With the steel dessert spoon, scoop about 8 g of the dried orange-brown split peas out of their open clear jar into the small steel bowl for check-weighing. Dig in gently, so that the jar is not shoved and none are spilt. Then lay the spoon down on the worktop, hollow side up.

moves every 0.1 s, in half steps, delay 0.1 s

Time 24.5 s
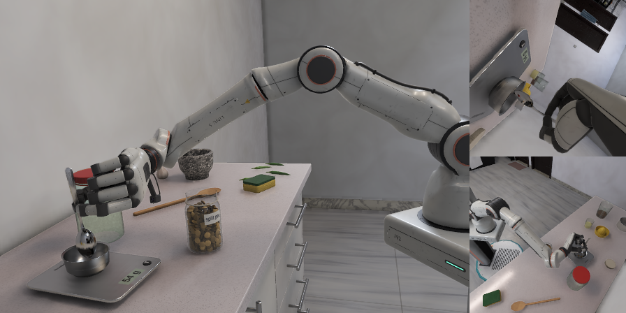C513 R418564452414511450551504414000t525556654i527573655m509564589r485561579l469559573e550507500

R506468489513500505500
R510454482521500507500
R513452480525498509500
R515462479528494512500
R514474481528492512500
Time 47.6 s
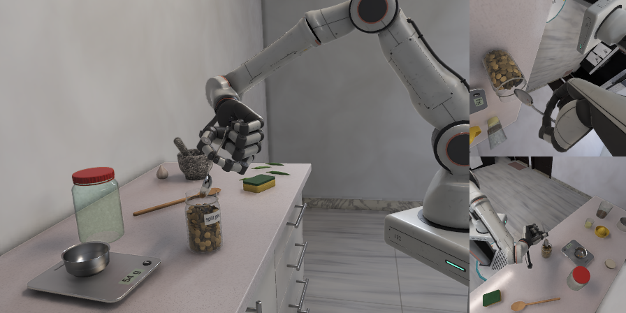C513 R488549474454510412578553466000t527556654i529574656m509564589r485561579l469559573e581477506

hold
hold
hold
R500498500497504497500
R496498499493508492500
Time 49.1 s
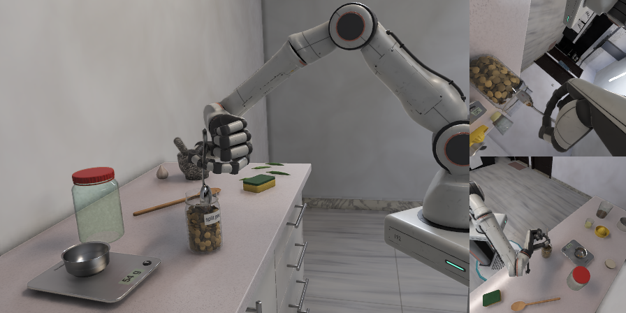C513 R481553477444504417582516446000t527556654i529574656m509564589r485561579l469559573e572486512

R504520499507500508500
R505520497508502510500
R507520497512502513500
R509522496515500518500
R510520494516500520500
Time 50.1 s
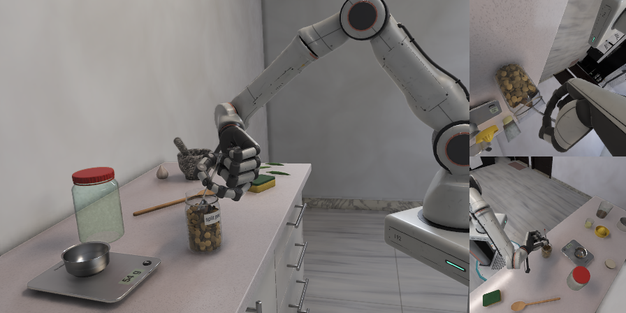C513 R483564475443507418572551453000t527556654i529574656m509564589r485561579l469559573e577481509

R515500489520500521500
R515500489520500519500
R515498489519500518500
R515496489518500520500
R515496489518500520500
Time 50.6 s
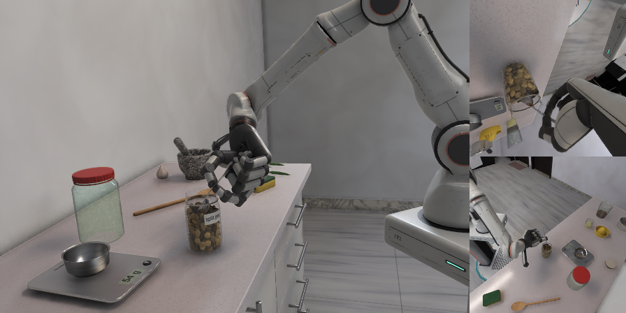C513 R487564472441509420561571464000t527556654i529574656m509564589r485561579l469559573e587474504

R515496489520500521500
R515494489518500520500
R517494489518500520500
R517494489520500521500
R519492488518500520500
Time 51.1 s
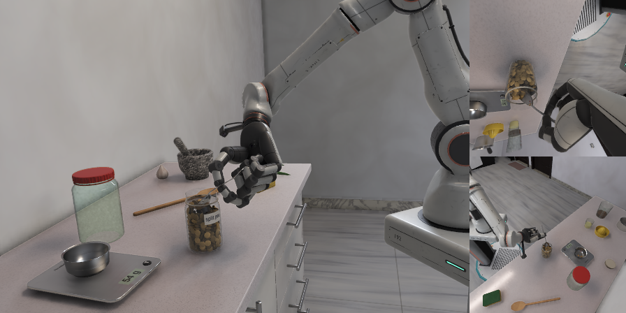C513 R490563469439511421545586477000t527556654i529574656m509564589r485561579l469559573e599469498

R523492489520496521500
R524492491522492523500
R524496493521492525500
R521502496519492525500
R519506498519490525500
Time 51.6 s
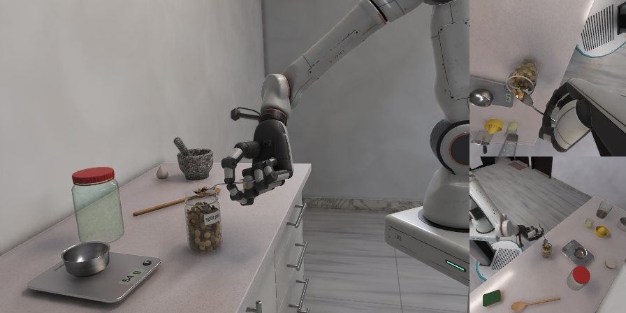C513 R496562467441512420525597497000t527556654i529574656m509564589r485561579l469559573e612465493

R514510501519490525500
R511512505519490527500
R511512506519492527500
R508512508518492529500
R507512508518492529500
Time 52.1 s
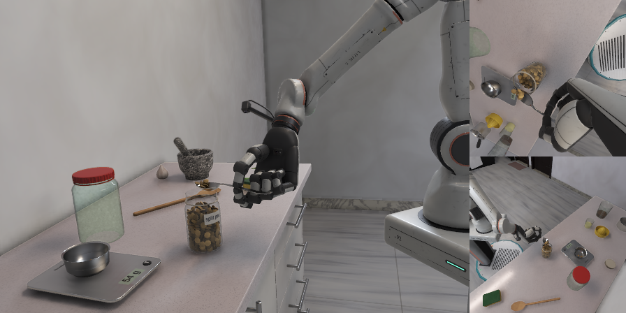C513 R499565467446512417500599515000t527556654i529574656m509564589r485561579l469559573e619464491

R502510509516494528500
R499508506515496526500
R497504503512500521500
R497502503509500514500
hold
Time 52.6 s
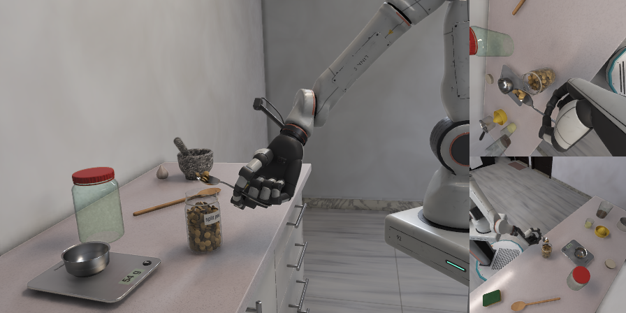C513 R499568468447511416476593528000t527556654i529574656m509564589r485561579l469559573e621464490

hold
R502498500500502500500
hold
hold
hold
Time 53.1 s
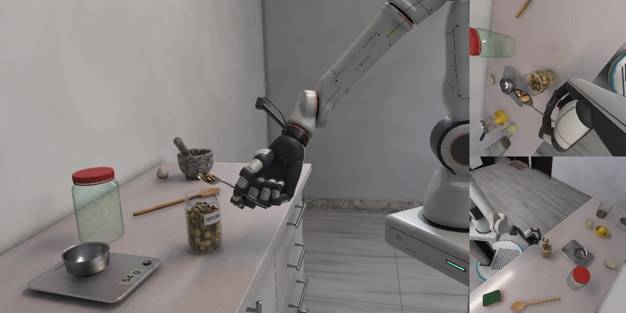C513 R499568469446512416475592529000t527556654i529574656m509564589r485561579l469559573e622464490

hold
R500500500
hold
R500500500
hold
hold
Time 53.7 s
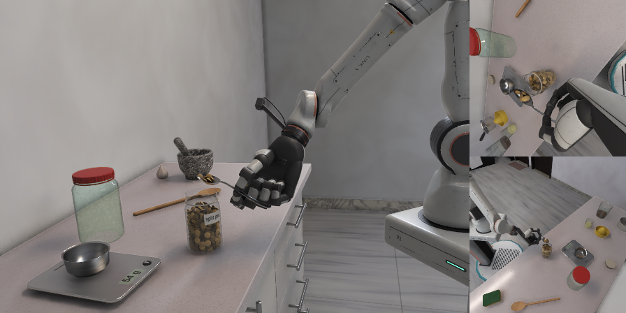C513 R499568469446512416475592529000t527556654i529574656m509564589r485561579l469559573e622464490

R498492489498500500500
R495486478497500497500
R489478465493502494500
R482472451492502492500
R467470437492504490500
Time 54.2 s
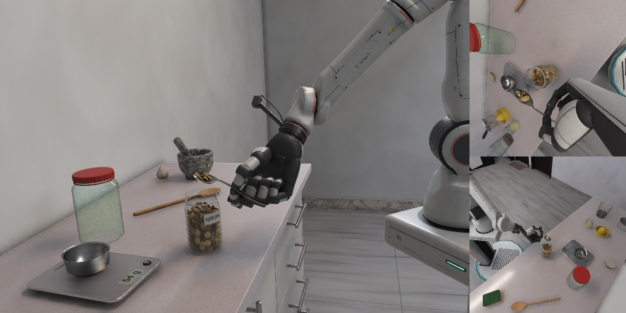C513 R497564463446510417478594526000t527556654i529574656m509564589r485561579l469559573e623464490

R452472428492506492500
R442480430495506495500
R432486436497508497500
R424496445497508495500
R420504452497508495500
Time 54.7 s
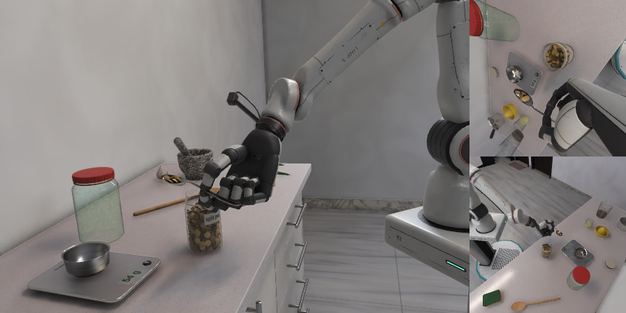C513 R481559445441509419485596522000t527556654i529574656m509564589r485561579l469559573e616465489

R418510462497510495500
R415516467495510495500
R416522473495510493500
R417524478495508493500
R423526485494508490500
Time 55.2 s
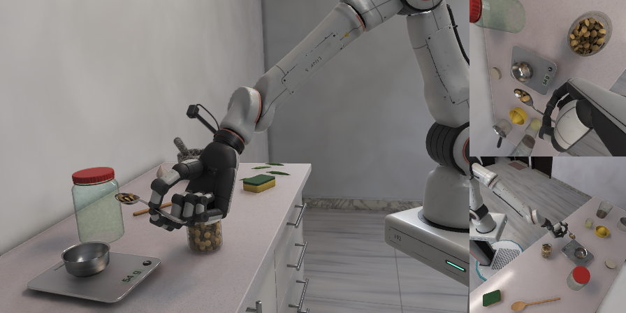C513 R458563435436509424492598519000t527556654i529574656m509564589r485561579l469559573e595469486

R431530495492508488500
R441534506490506488500
R450536512488506487500
R460530514485506484500
R469522512481506482500
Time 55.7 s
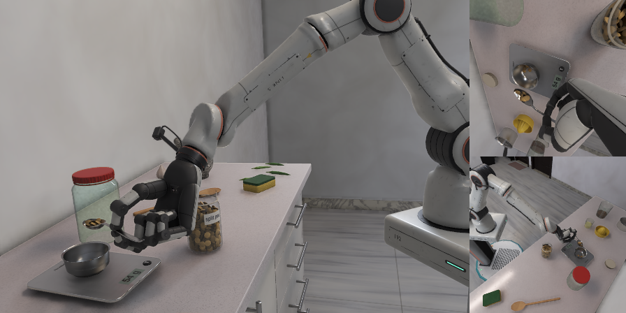C513 R441572435433510426505599510000t527556654i529574656m509564589r485561579l469559573e577479484

R478510505480510477500
R486502499477512474500
R491494496476512476500
R490494498476512476500
R488492499475510476500
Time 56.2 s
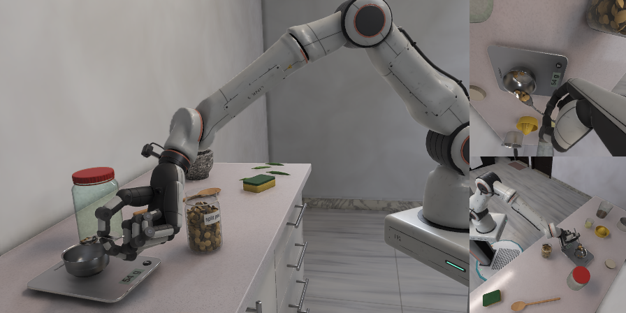C513 R436574435428510431526596487000t527556654i529574656m509564589r485561579l469559573e568485485

R487490501473510476500
R487488503472512478500
R487484503472512478500
R487484505472512479500
R484484509472512479500
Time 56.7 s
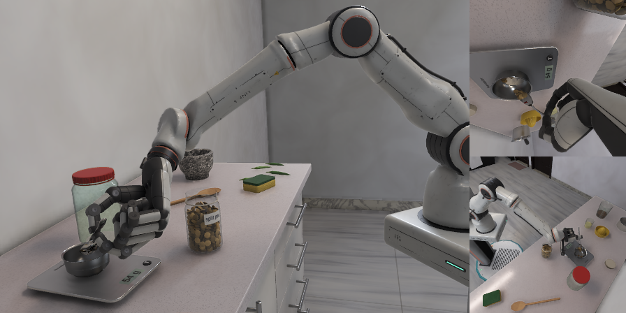C513 R431571436423511437543581461000t527556654i529574656m509564589r485561579l469559573e563490487

R483486511470512479500
R483486511469510481500
R484486515469510481500
R484482517469512483500
R484482519468512485500
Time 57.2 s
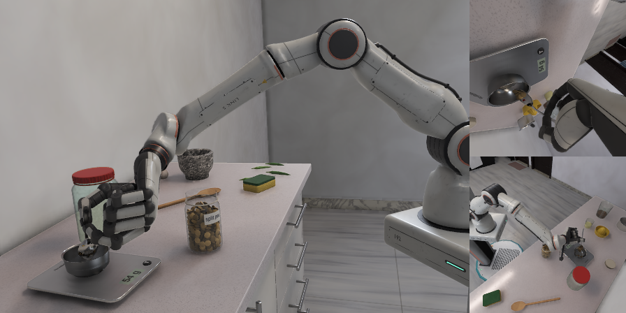C513 R426568439418510443551557435000t527556654i529574656m509564589r485561579l469559573e558495491

R483484521468512485500
R485488523467512484500
R484486525467512484500
R486490528468508485500
R488490528468506487500
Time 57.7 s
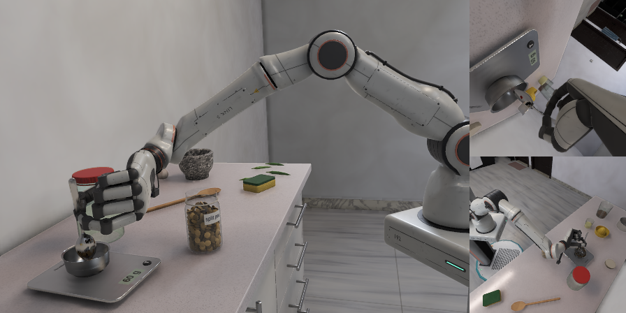C513 R421564446413507451549526417000t527556654i529574656m509564589r485561579l469559573e554500495

R490496526470506489500
R491496525475504491500
R495496515483502494500
R498496510488502497500
R501498504494502499500
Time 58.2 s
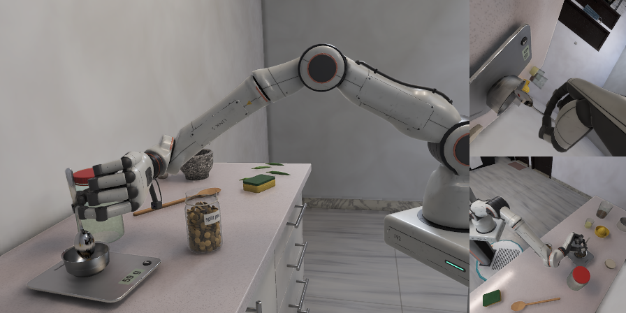C513 R418563452412504452548502412000t527556654i529574656m509564589r485561579l469559573e550507499

hold
R503488497503500503500
R506476491509500504500
R509460486517500508500
R512450482523498509500
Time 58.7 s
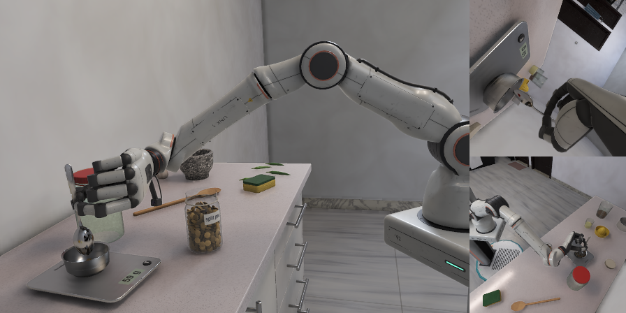C513 R419560451412504453547505412000t527556654i529574656m509564589r485561579l469559573e551505499

R513454478526496512500
R515468479528492512500
R514478481528492512500
R512480484525492509500
R511484486517494508500
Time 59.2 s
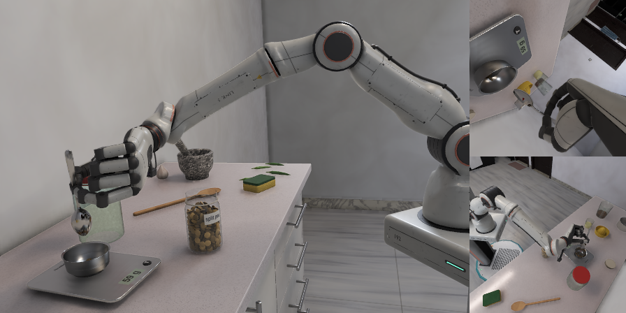C513 R422551446414506450549532419000t527556654i529574656m509564589r485561579l469559573e557496495

R508490492511496505500
hold
hold
hold
hold
hold
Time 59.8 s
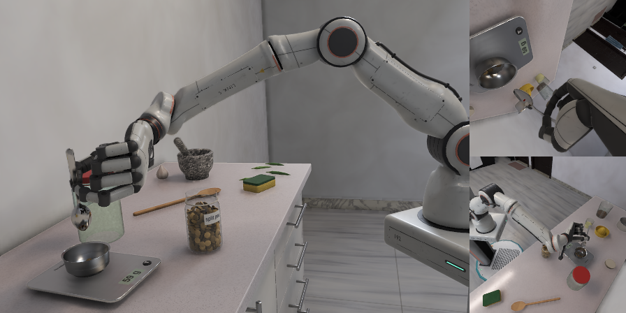C513 R423550444415508448551539423000t527556654i529574656m509564589r485561579l469559573e559494494

hold
hold
R504496499
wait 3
R507486508506498501500
R514474519510494500500
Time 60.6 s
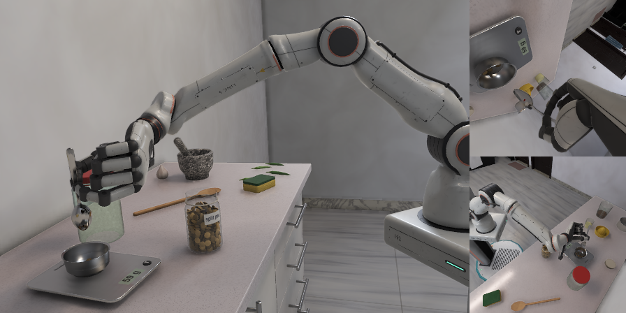C513 R423550444415508448551539423000t527556654i529574656m509564589r485561579l469559573e559494494

R527466537518490500500
R536472551527488498500
R545488567535484497500
R550508579544478497500
R553522583546476498500
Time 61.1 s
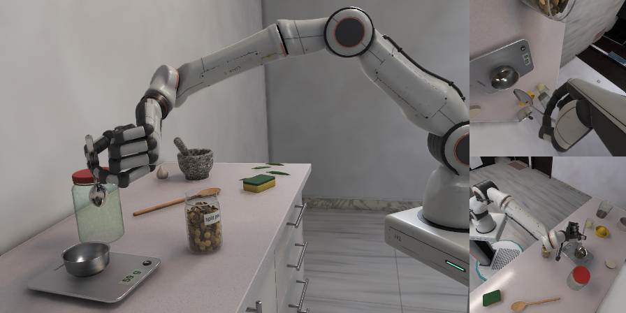C513 R431545455420519443557553437000t527556654i529574656m509564589r485561579l469559573e564489497

R553526583546476496500
R556530582546476496500
R556528582548474496500
R558528582548472494500
R556528582546472494500
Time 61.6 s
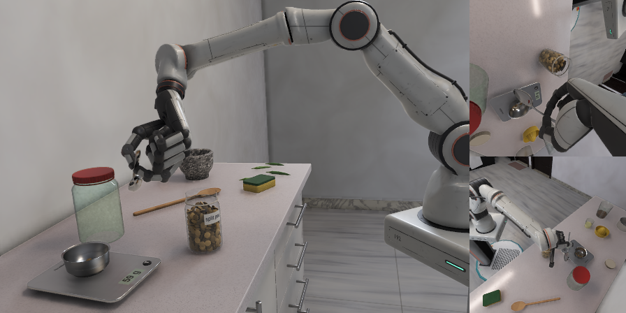C513 R446554477434545440568570478000t527556654i529574656m509564589r485561579l469559573e568486500

R554528581544472493500
R554530579547472492500
R556530580547472492500
R557530578547470492500
R556532580545470491500
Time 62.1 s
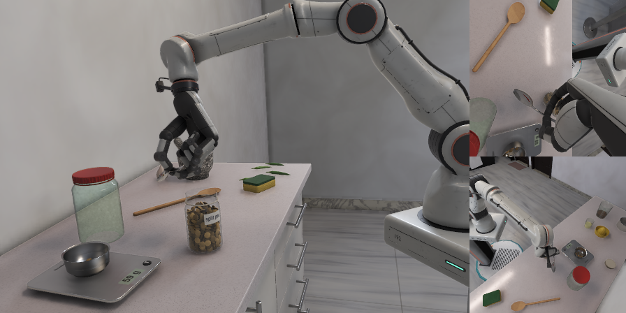C513 R461563499452571448571566525000t527556654i529574656m509564589r485561579l469559573e572482499

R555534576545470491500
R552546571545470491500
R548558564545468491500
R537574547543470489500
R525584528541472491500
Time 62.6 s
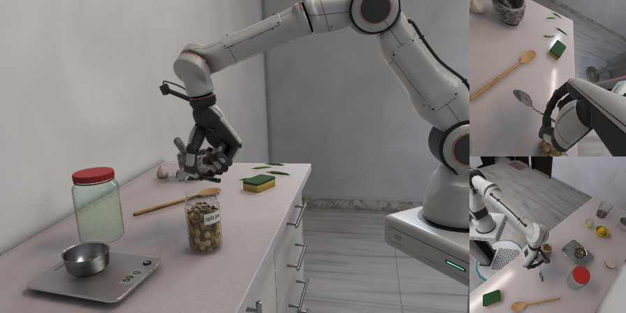C513 R476576520470590469561543567000t527556654i529574656m509564589r485561579l469559573e578478497

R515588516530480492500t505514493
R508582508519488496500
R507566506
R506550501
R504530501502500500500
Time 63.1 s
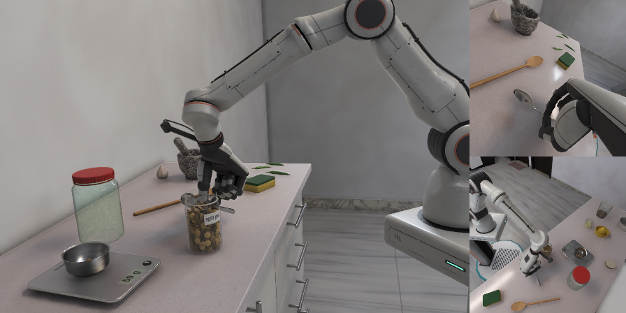C513 R480597525479597485550524583000t528556654i529574656m509564589r485561579l469559573e573481495

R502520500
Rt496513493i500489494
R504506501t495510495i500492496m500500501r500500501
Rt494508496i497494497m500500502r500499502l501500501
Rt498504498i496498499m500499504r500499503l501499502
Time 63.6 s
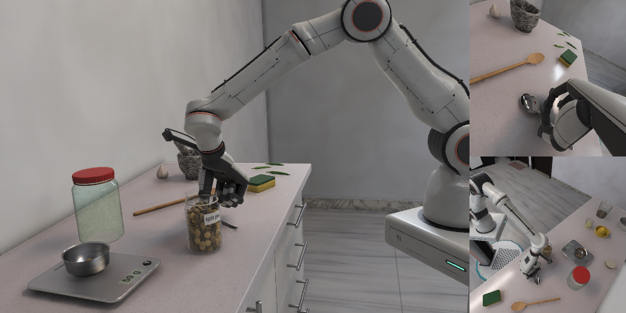C513 R480602525479597486550523583000t527558654i532571655m509564589r485561579l469559573e572482495

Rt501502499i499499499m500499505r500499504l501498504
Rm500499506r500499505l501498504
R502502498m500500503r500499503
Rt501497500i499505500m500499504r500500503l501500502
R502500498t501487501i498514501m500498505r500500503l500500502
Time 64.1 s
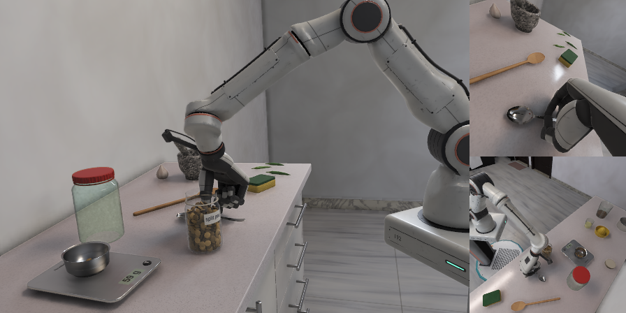C513 R480602525479597486550523583000t523557654i527573655m509562596r486559585l469557578e572482495

Rt501482500i497523501m500498506l500500502
R502496500t500483501m500499505r500500503l500500502
Rt499488502i498511500r500500503l500500502
R502494500t499495501m499502503r500500503l501500502
Rr500500503l501500502
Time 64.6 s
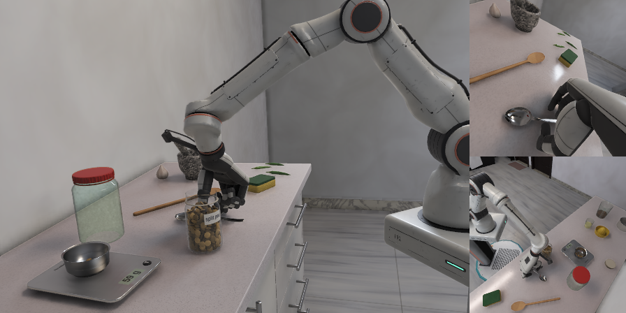C513 R480602525479597486550523583020t524537655i524596656m509560603r486559590l469557581e571482495

R502494500r500499502l501500502
R502494500
R502492500t501498500i500501500r500499501l500499501
R502484500t500496501i499504501r500499501l500499501
R502474500
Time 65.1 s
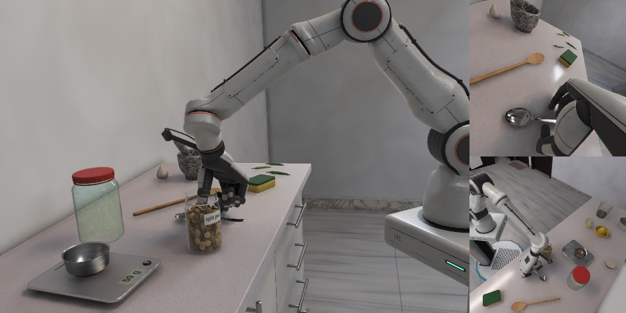C513 R480601525479597486550523583024t523535655i524598656m508562605r486558593l470556584e572482494

R502462498l501500501
R502450498500500498500t500499501i500501501
R500438498503500495500t497494510i498506511
R500430500506500493500t497491517i499507519
R500430498506500491500t501485518i499515517
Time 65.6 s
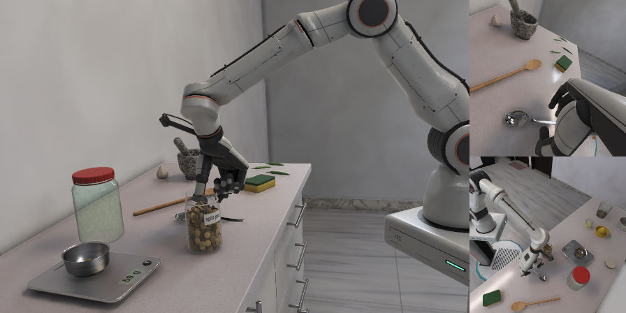C513 R480590525480597487551521584032t523530659i522604661m508562605r486557594l470556585e575480494

R500436498506502491500t502487510i500511508
R500452498504502493500t501492504i500508502
R500470498501500494500t501495500
R500486498t501499500i500501500
Rt499500500
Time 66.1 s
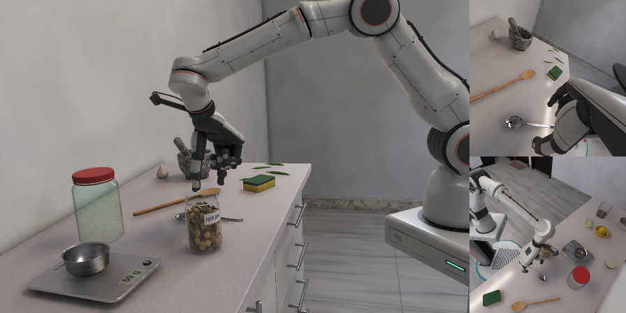C513 R480575525487599491552515584057t523513677i521620678m508562605r486557594l470556585e575480493

R502498500
hold
hold
hold
hold
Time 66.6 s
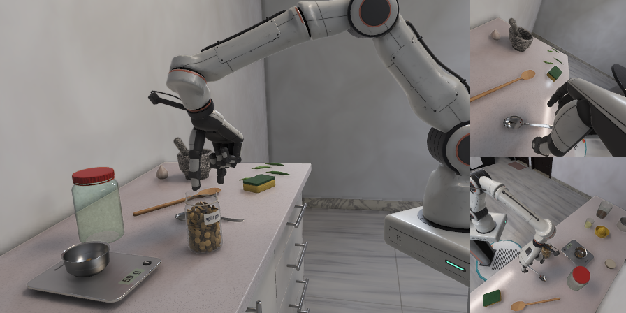C513 R480575525487599491552514584057t522513677i521620678m508562605r486557594l470556585e575480493

hold
hold
hold
hold
hold
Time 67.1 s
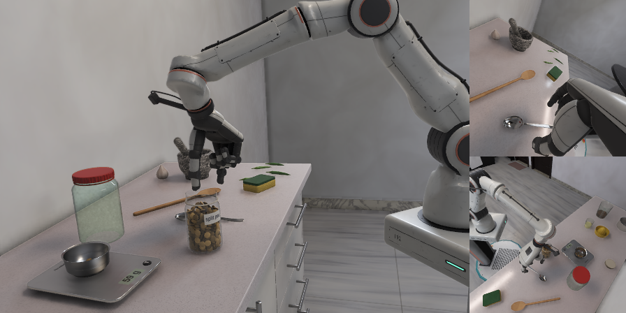C513 R480575525487599491552514584057t522513677i521620678m508562605r486557594l470556585e575480493

done
